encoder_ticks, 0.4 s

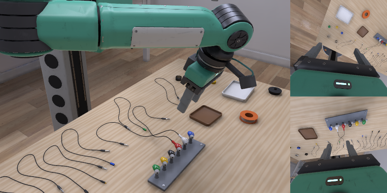R joints 115 66 -116 101 -66 97 -128, 497 -409 160, -31 12 -94, -34 -94 0, 50. L joints 116 17 -87 95 -64 98 -99, 501 -11 337, 0 0 -100, 0 -100 0, 110. Torso joints 559. Camera 572 -994 525, -26 81 -52, 95 31 0
3354,2804,729,3194,1301,3154,593,50,3366,2241,1056,3132,1316,3158,917,110,559

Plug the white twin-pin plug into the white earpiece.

3360,2803,726,3195,1302,3158,590,50,3366,2242,1055,3132,1316,3158,917,110,559
